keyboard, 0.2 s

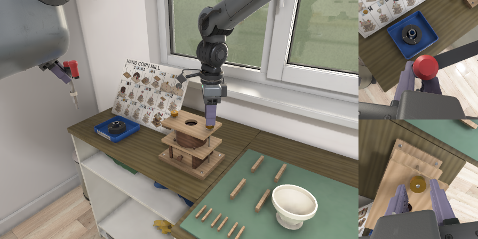R 86 391 707, 0 100 -1, -1 -1 -100, 36. L -438 323 929, 57 82 6, 12 0 -99, 15. Base. Camera 1366, -1 49 87, 100 3 0

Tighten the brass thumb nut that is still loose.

R> d1 f9 q13 L> x15
